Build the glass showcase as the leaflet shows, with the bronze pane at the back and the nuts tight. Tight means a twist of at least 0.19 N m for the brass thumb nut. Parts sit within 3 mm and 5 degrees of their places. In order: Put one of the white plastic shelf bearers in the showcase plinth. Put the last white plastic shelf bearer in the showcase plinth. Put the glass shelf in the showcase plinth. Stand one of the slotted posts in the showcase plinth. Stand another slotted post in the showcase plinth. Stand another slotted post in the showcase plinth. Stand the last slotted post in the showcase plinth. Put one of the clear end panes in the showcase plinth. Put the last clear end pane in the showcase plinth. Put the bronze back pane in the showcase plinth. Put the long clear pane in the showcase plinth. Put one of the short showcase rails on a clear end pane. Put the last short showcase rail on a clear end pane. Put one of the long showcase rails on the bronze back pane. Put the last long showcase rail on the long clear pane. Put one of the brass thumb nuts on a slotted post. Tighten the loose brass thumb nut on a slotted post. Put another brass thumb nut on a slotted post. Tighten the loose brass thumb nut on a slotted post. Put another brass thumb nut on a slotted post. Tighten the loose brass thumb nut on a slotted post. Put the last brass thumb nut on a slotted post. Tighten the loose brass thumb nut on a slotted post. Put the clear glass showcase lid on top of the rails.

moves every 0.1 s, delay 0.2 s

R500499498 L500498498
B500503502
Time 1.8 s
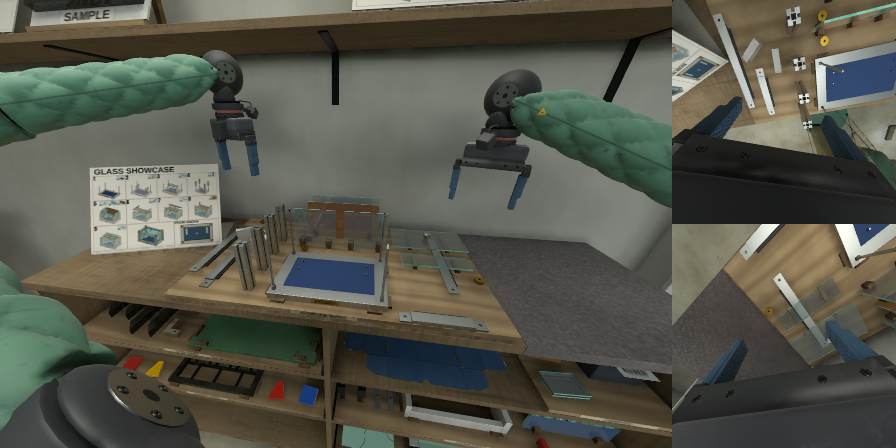C526 R581546374500600500417500555110e652542282 L433534400500600500583500445110e338507320 E534526

B498509507
B496518514
B495527521
B494534526
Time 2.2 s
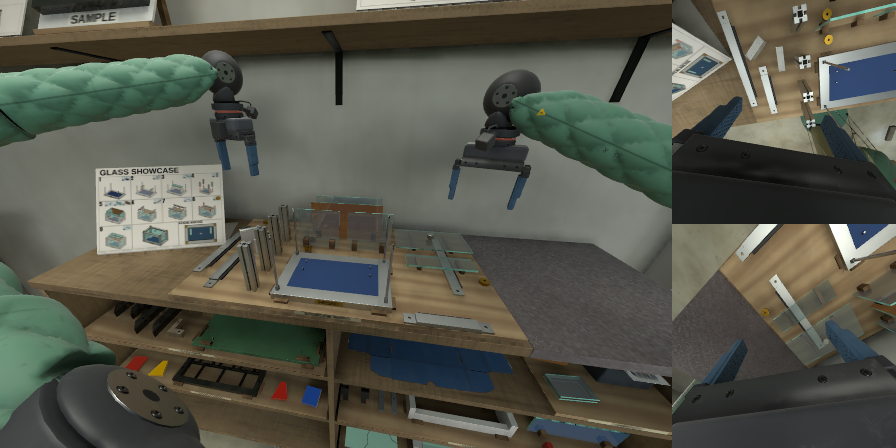C526 R581547374500600500417500555110e652542282 L432534400500600500583500445110e338507321 E534526

B492540531
B490544535
B490545535
B491546536
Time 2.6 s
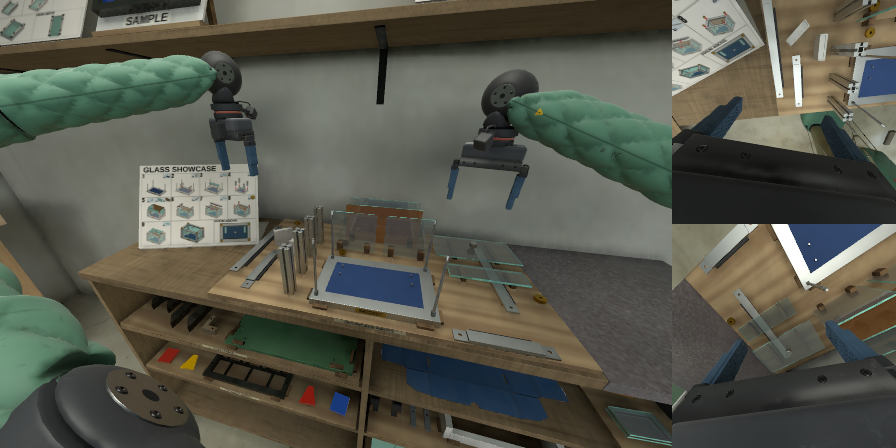C526 R580547374500600500417500555110e654542280 L432534400500600500583500445110e341508321 E534526

R502498498 B491544535
B492540531
B493534527
B495527521
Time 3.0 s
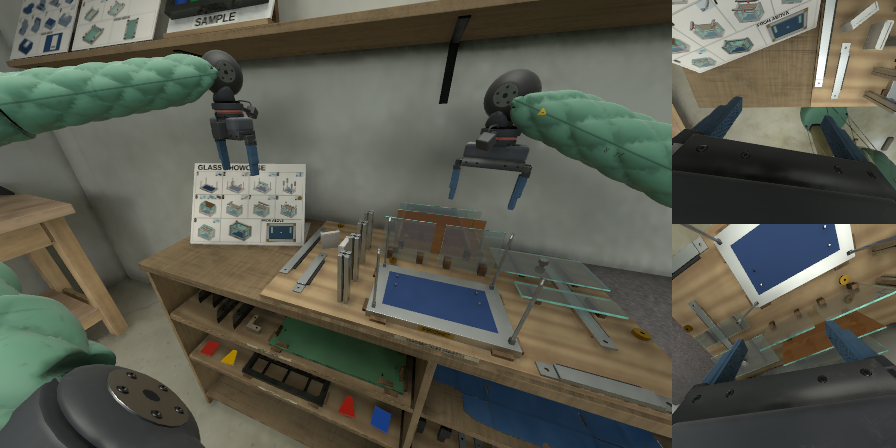C526 R581546374500600500417500555110e655542279 L433534399500600500583500445110e342507321 E534526

B497519515
L502498498 B498509508
hold
B500501501
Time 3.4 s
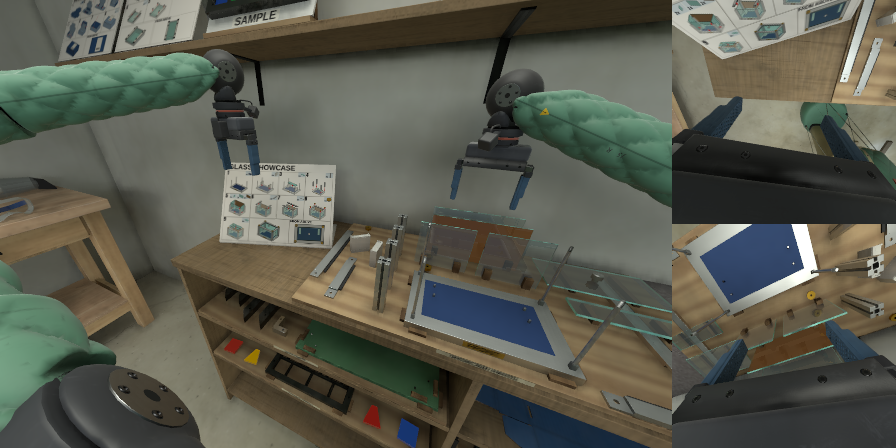C526 R582546373500600500417500555110e654542281 L434534399500600500583500445110e340506320 E534526

B500502501
B499503501
B499504502
B499504504
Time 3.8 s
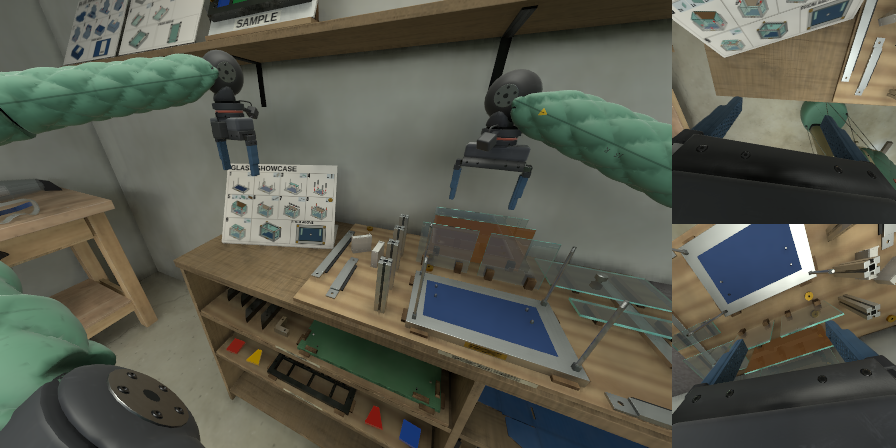C526 R581546374500600500417500555110e651542282 L433534400500600500583500445110e338507320 E534526

B499505504
B499507505
B499507506
B499508506
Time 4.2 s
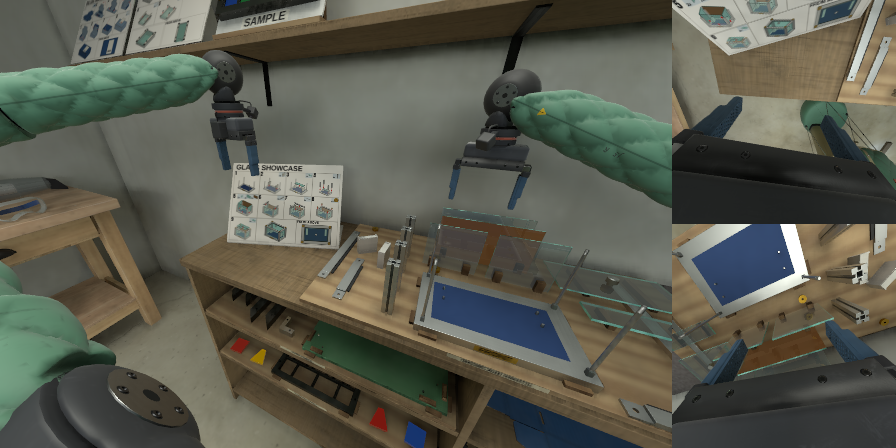C526 R582546374500600500417500555110e652542282 L433534400500600500583500445110e338507320 E534526

B498509507
B498509507
B498510507
B498510508
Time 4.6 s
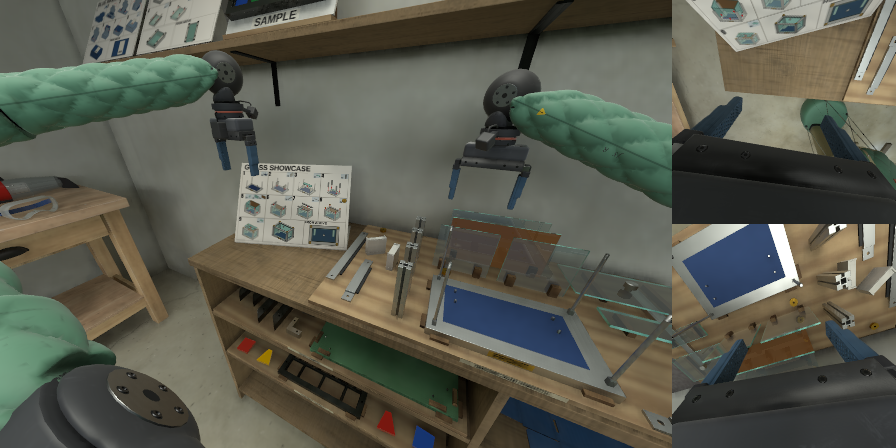C526 R581546374500600500417500555110e652542282 L433534400500600500583500445110e339507320 E534526

B498510508
B498511508
B499510508
B499510508
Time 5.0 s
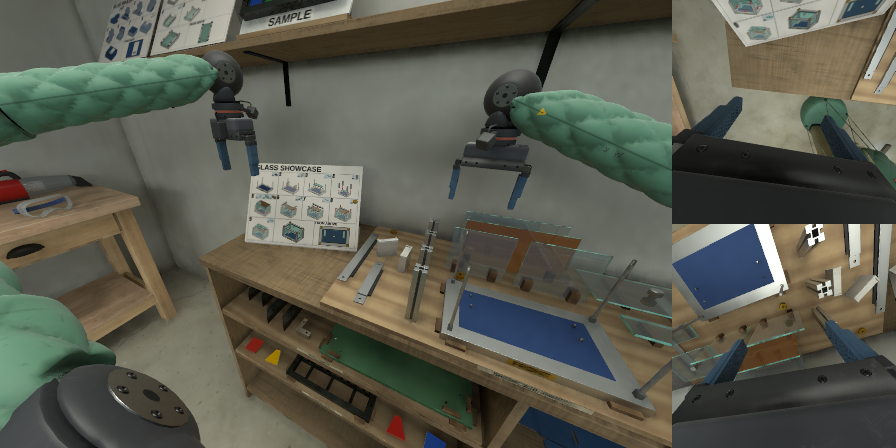C526 R581546374500600500417500555110e652542282 L433534400500600500583500445110e339507320 E534526

B498511508
B498510508
B498509508
B498509507
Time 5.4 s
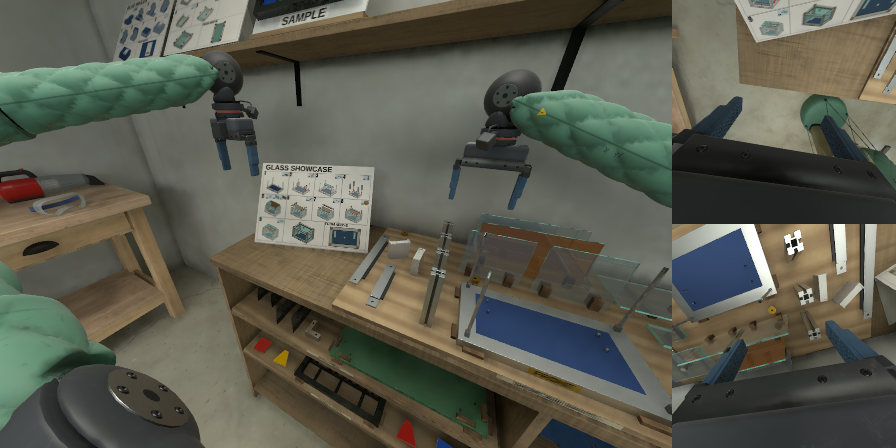C526 R581546374500600500417500555110e652542281 L433534400500600500583500445110e339507320 E534526

B498509507
B499508506
B499507505
B499507505
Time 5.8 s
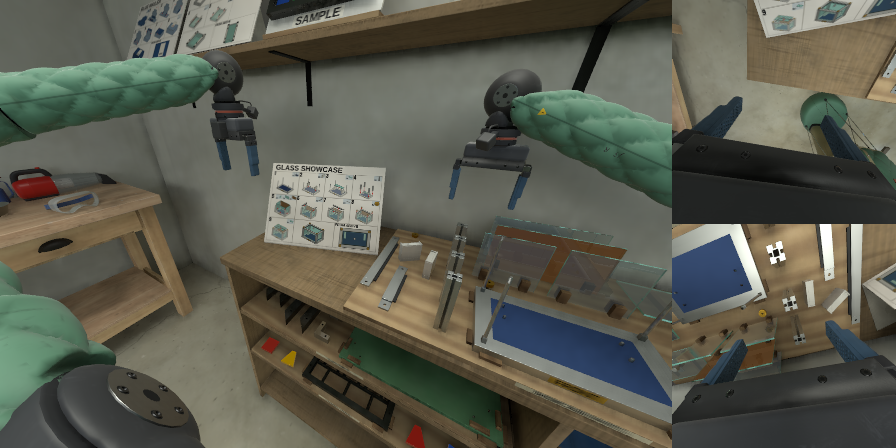C526 R581546374500600500417500555110e652542282 L433534400500600500583500445110e339507320 E534526

B499506505
B499504504
B499504503
hold
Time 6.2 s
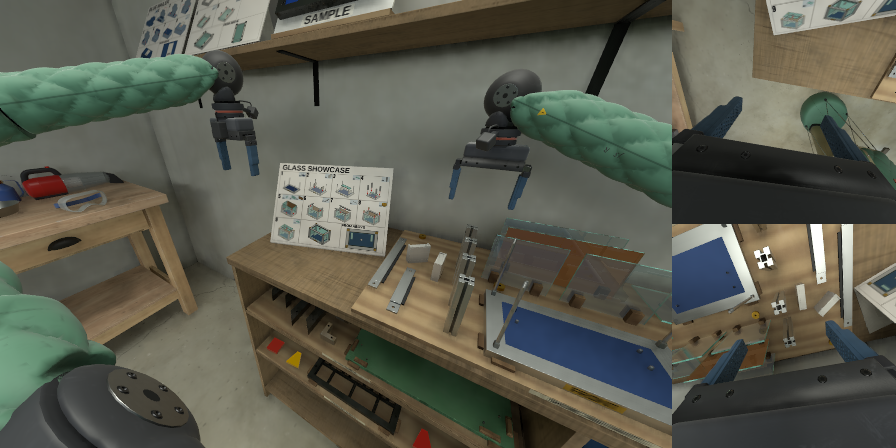C526 R581546374500600500417500555110e652542282 L433534399500600500583500445110e338507320 E534526

B500502501
hold
hold
B500500501
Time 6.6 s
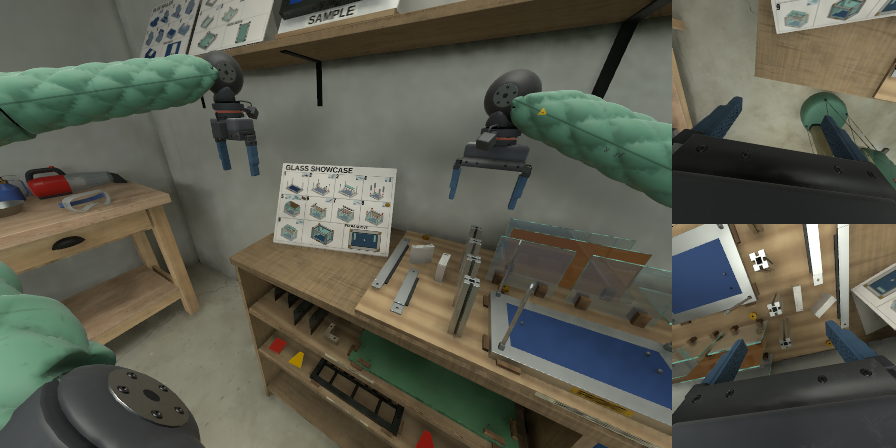C526 R582546374500600500417500555110e652542282 L433534400500600500583500445110e338507320 E534526

B499501502
B499503502
B500503502
B500503503
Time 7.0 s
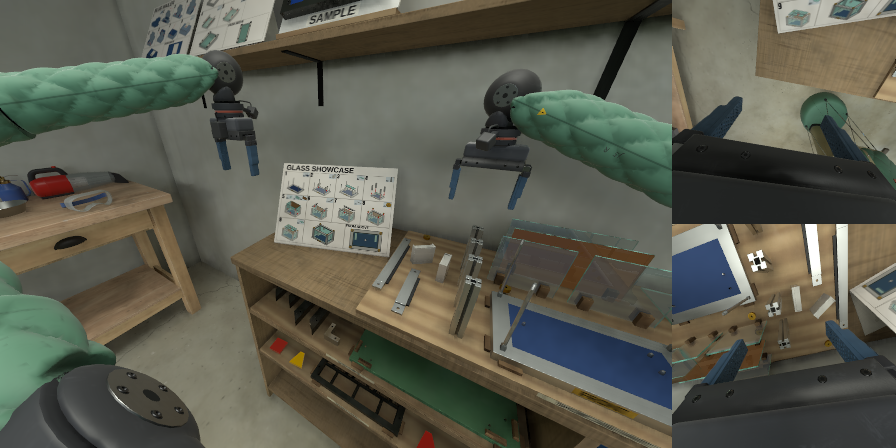C526 R581546374500600500417500555110e652542282 L433534400500600500583500445110e338507320 E534526

B499504503
B499505503
B499505504
B499505504
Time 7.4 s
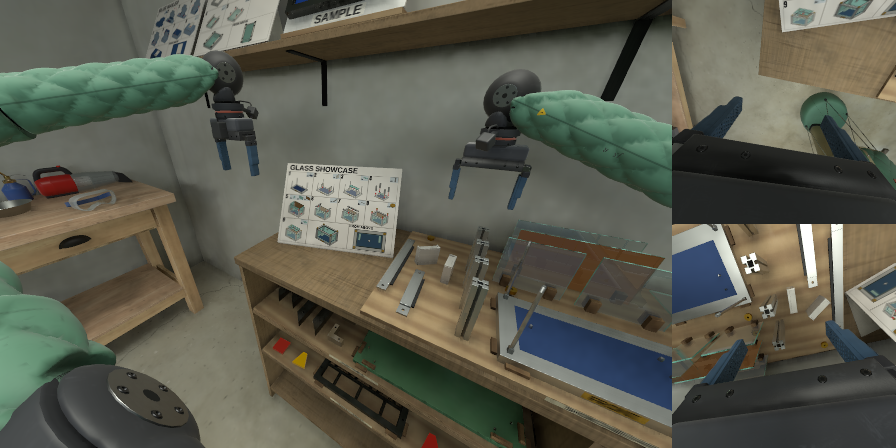C526 R581546374500600500417500555110e652542282 L433534400500600500583500445110e338507320 E534526

B499505504
B499505504
B499505504
B499505503
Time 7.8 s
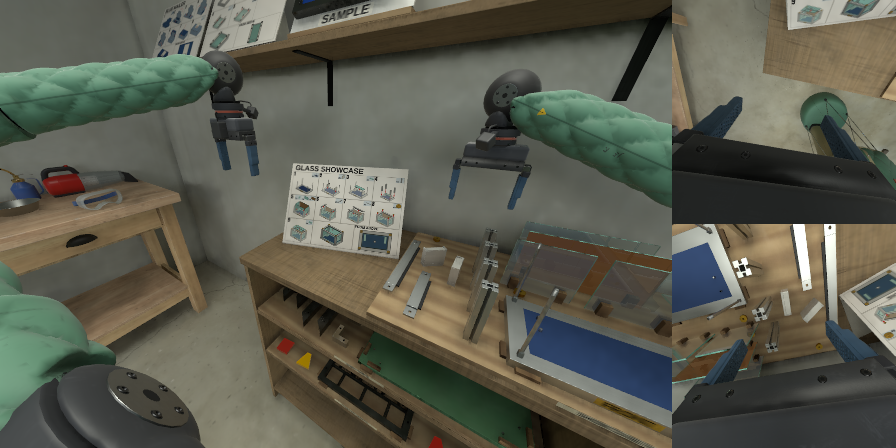C526 R581546374500600500417500555110e652542282 L433534400500600500583500445110e338507320 E534526

B499504503
B500504503
B500503503
B499502502
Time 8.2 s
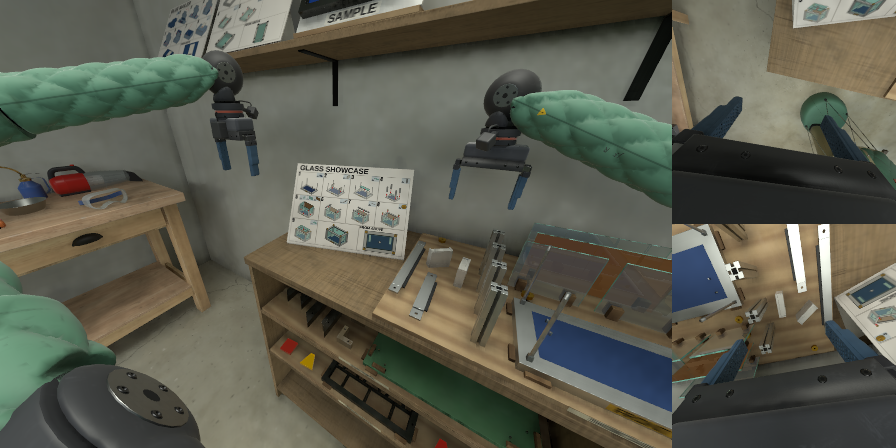C526 R581546374500600500417500555110e652542282 L433534400500600500583500445110e338507320 E534526

B499502501
hold
hold
hold
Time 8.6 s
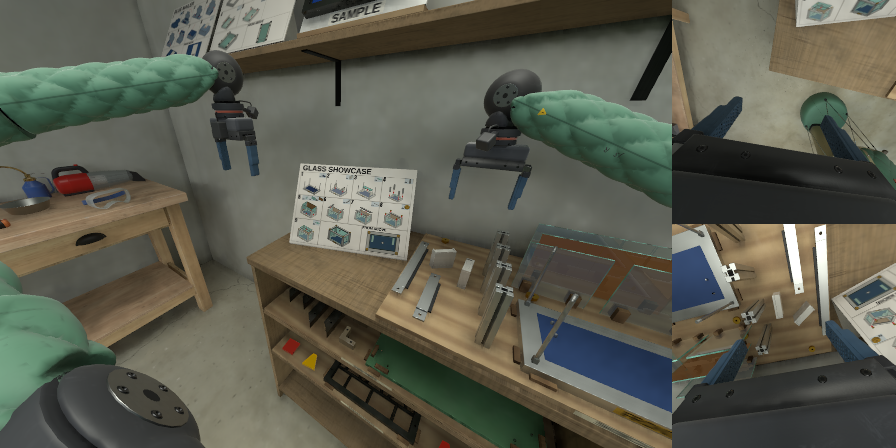C526 R581546374500600500417500555110e652542282 L433534399500600500583500445110e338507320 E534526

hold
hold
L500496498
R500499498e498500503 L500494498e503496505
Re498499503 L500493498e503494505
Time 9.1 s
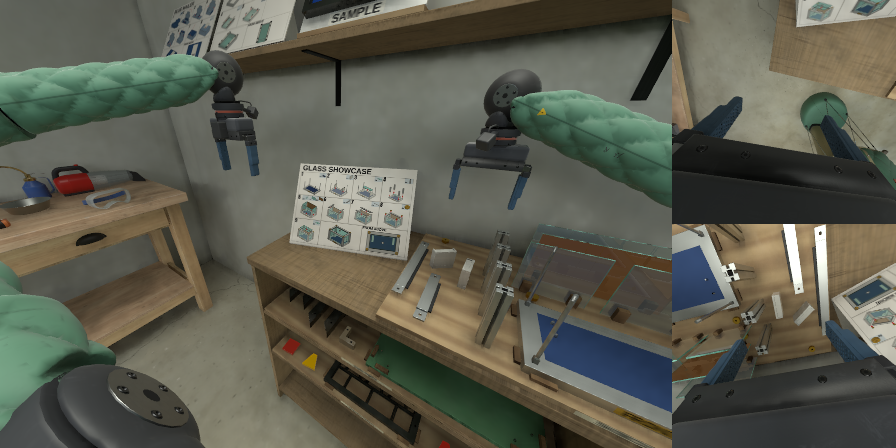C526 R581546374500600500417500555110e652542282 L433534400500600500583500445110e338507320 E534526

Re498499503 L500492498e502492505
Re498499503 L500490498e503491505
Re499497503 L500488498e503489505
Re499497503 L500487498e503488506
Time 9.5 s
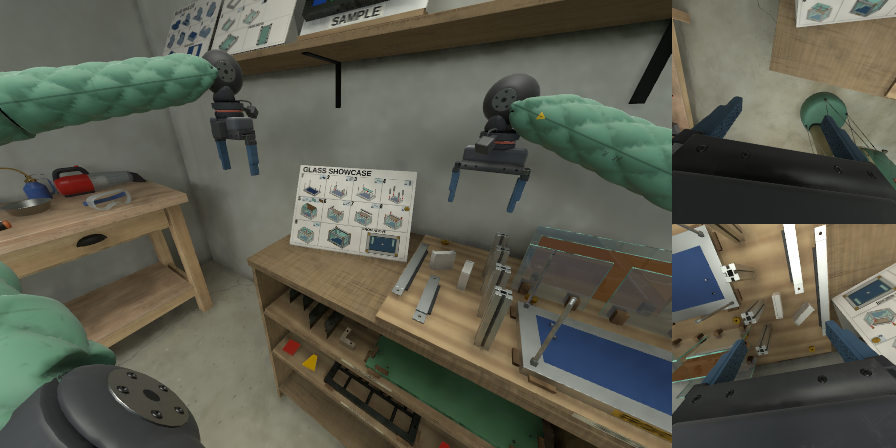C526 R581549374500600500417500555110e652543282 L433534399500600500583500445110e338507320 E534526

Re499496503 L500485498e503486506
Re499497502 L500485498e503486505
Re499496502 L500483498e503484505
Re499495502 L500482498e503482505
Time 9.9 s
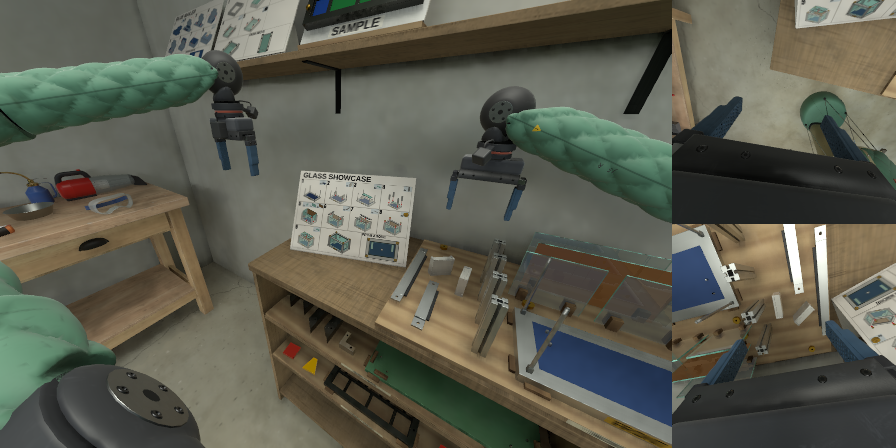C526 R581554374500600500417500555110e653546281 L433534399500600500583500445110e338507320 E534526

Re500494502 L500481498e503481506
Re500494501 L500480498e503481506
Re500493501 L500478498e504479506
Re499493501 L500478498e504479505
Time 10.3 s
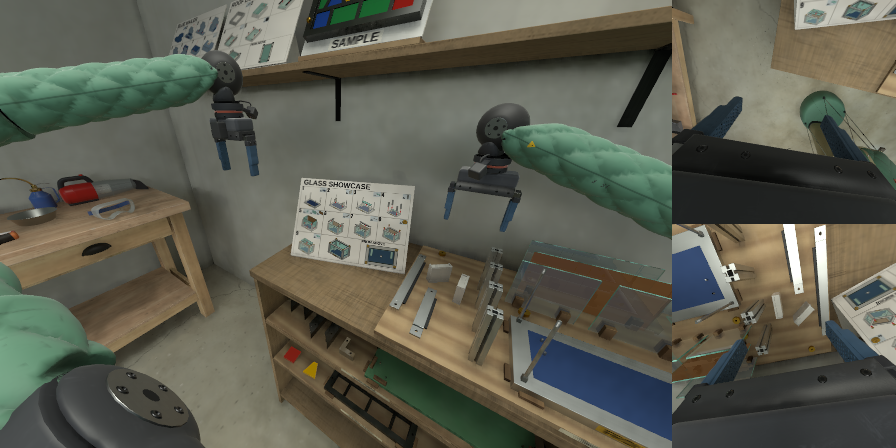C526 R581561374500600500417500555110e654551281 L433534399500600500583500445110e338507320 E534526

R500499499e499493502 L500477498e504478505
Re499493502 L500476498e504478506
Re499493501 L500476498e504477506
Re499492501 L500476498e504477506
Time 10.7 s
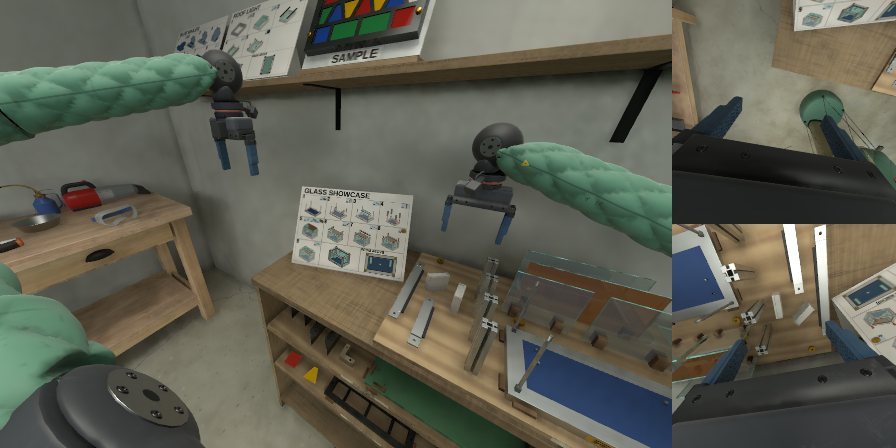C526 R581570374500600500417500555110e655555280 L432534399500600500583500445110e338507320 E534526

Re499492501 L500475498e504476505
Re499493501 L501476498e504477505
Re498493501 L501476498e504477506
Re498492501 L500477498e504478506
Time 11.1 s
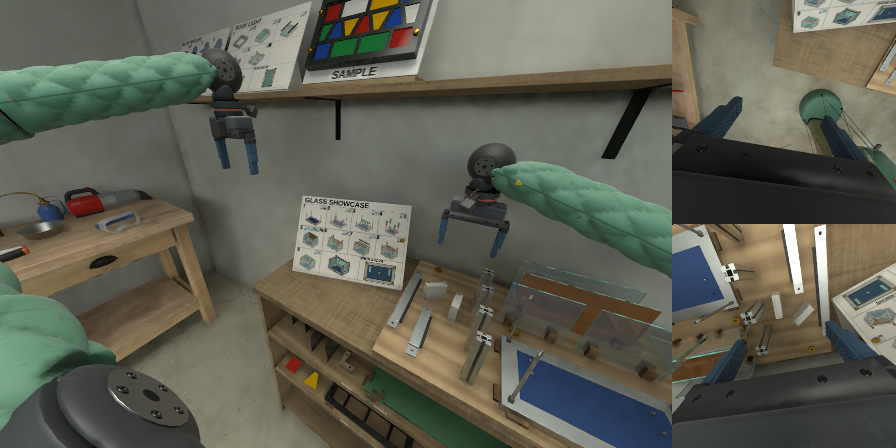C526 R581579374500600500417500555110e656561278 L432533399500600500583500445110e338507320 E534526

Re498492501 L500477498e504478505
Re498493501 L500478498e504479505
R501498498e498493501 L500480498e503481506
Re498492501 L500479498e503479506
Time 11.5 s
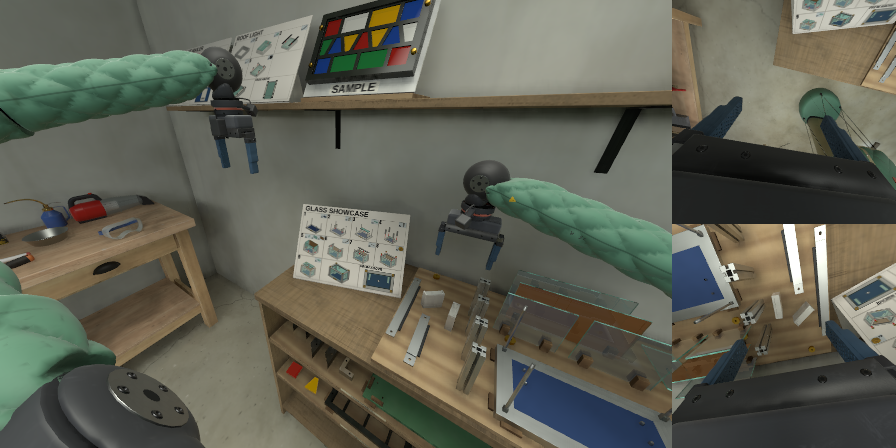C526 R581588374500600500417500555110e657565277 L433532399500600500583500445110e338506319 E534526

Re498492501 L500478498e503478506
R500498498e497491501 L500478498e503477506
Re497491501 L500479497e503478506
Re497491502 L500481497e503479506
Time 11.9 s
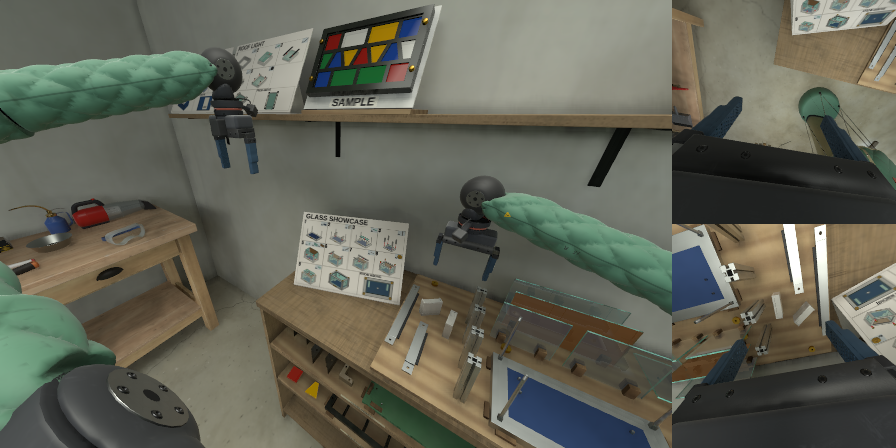C526 R581597374500600500417500555110e657570276 L433533399500600500583500445110e338506319 E534526

Re497491502 L500481498e503480506
Re497493502 L500483498e504483506
Re497495503 L500484498e504484506
Re496495503 L500485498e504485506
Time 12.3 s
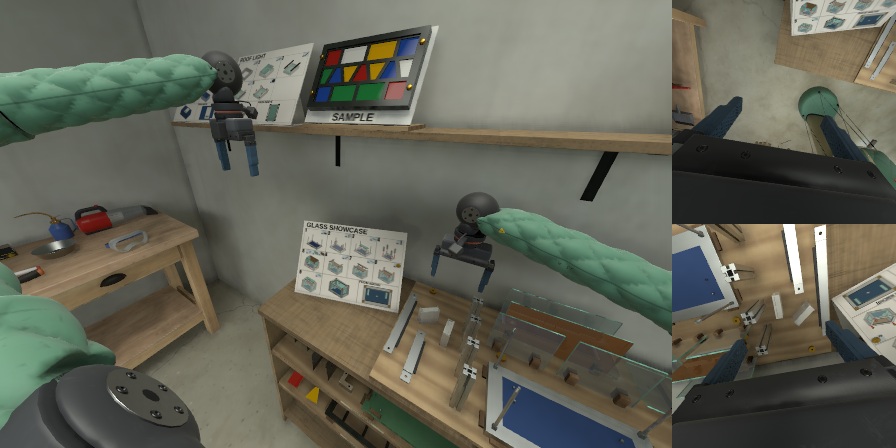C526 R581607373500600500417500555110e657575275 L432534399500600500583500445110e338507319 E534526

Re496495503 L500486498e504487506
R500497498e497496503 L500488497e504489506
Re496497503 L500489497e504490506
L500490498e504490506
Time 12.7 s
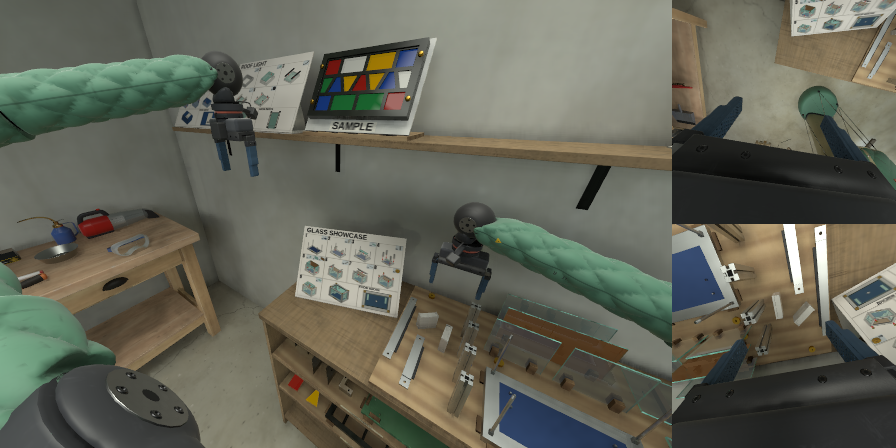C526 R581613373500600500417500555110e657578274 L432534399500600500583500445110e338507319 E534526

L500493498
L500494498
Re496500504 Le504496506
hold
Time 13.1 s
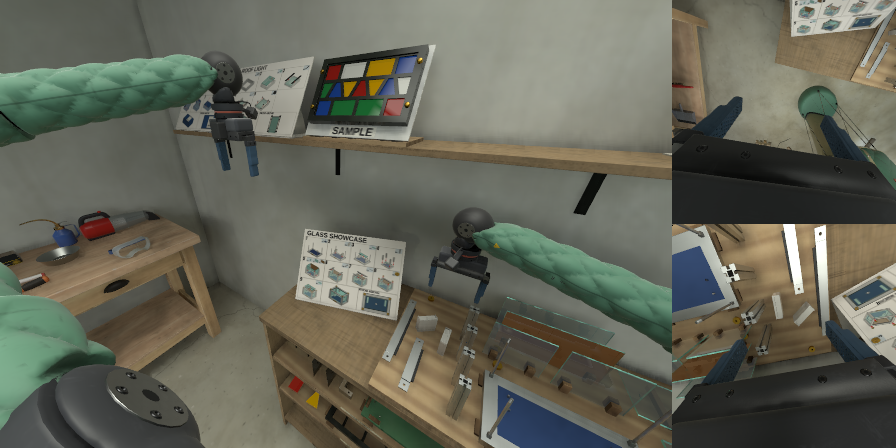C526 R581615373500600500417500555110e657580274 L432534399500600500583500445110e338507319 E534526

hold
hold
hold
hold
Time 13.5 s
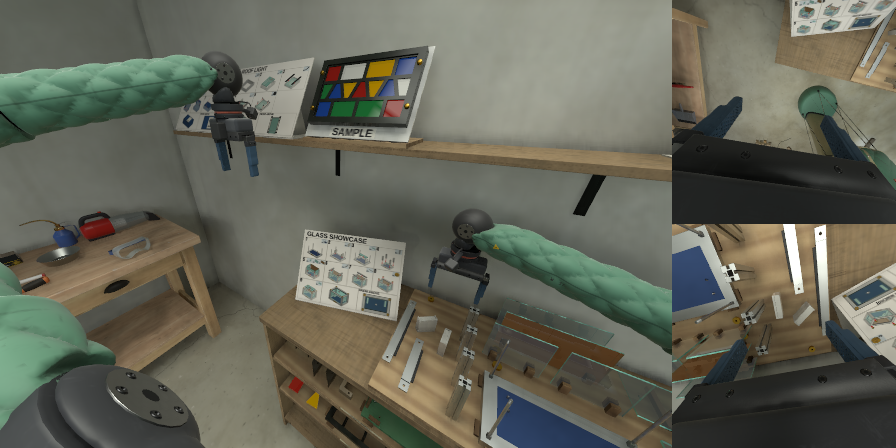C526 R581616373500600500417500555110e657580274 L432534399500600500583500445110e337507319 E534526

E495501
E476507
E446516
E412526
E383534
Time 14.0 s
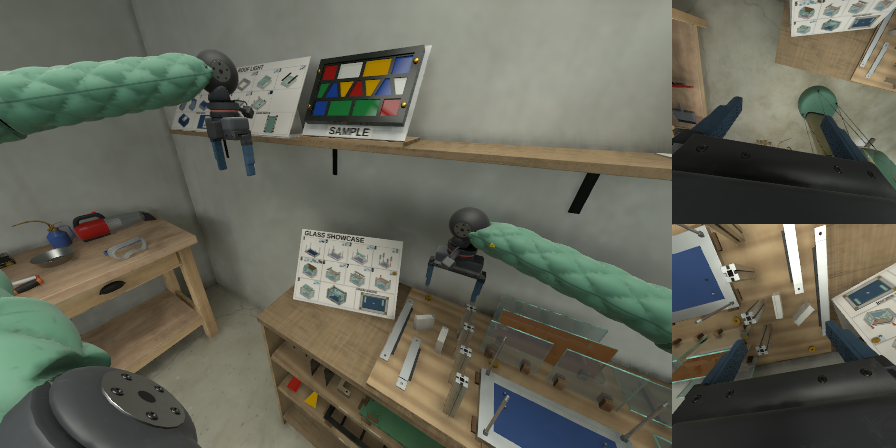C526 R577616376500600500415500553110e656580278 L428534397500600500585500447110e335507315 E532526

E365539
E359540
L502498498 E368538
E389532
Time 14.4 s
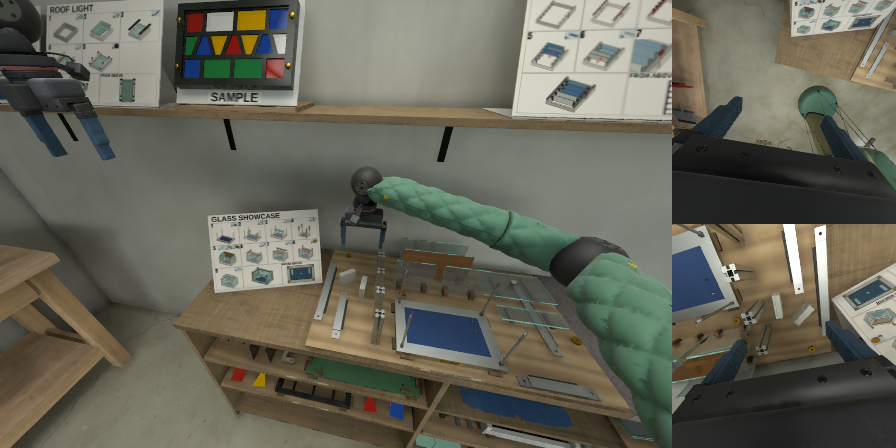C534 R505613397500600500401500511110e618577343 L361531352500600500599500489110e313504237 E506534

E420523
hold
hold
hold
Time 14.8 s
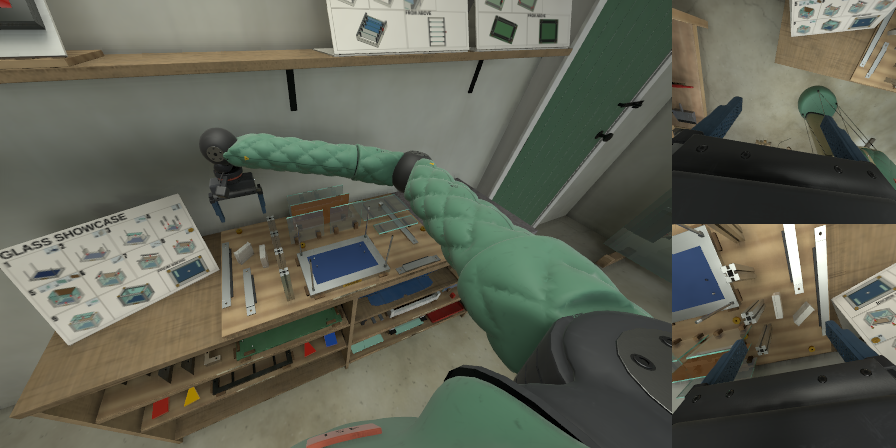C542 R420610380500600500408500461110e545574389 L317528270500600500592500539110e332501147 E477542

hold
hold
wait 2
R499505500500504500460
R496513501500510500460
